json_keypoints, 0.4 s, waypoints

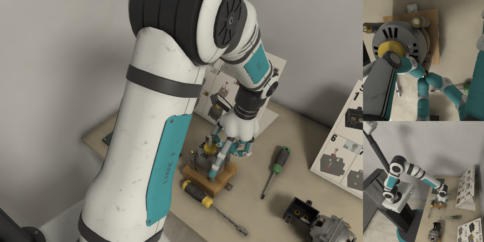R 475 192 122, -19 12 -97, 62 -76 -21, 6, tips 0 -11 134, 108 -35 133, 7 10 134, -7 9 133, -107 -35 134. Base. Camera 70 -178 817, 39 57 -73, 79 -61 -6
{"arm": {"points": [497.5, 176.7, 238.7, 467.1, 201.7, 124.5, 483.4, 181.7, 118.9], "thumb": [0.0, -10.5, 133.5], "index": [107.7, -35.1, 133.5], "middle": [7.1, 9.6, 133.9], "ring": [-6.8, 8.7, 133.1], "little": [-107.4, -34.6, 133.8]}, "base": [0.0, 0.0, 0.000]}

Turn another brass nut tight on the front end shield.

{"arm": {"points": [497.6, 176.5, 237.6, 469.1, 199.1, 122.9, 481.4, 183.9, 118.6], "thumb": [0.0, -0.9, 126.7], "index": [103.8, -33.9, 137.1], "middle": [1.1, 1.1, 127.1], "ring": [-1.8, 2.7, 128.1], "little": [-104.2, -33.8, 136.6]}}
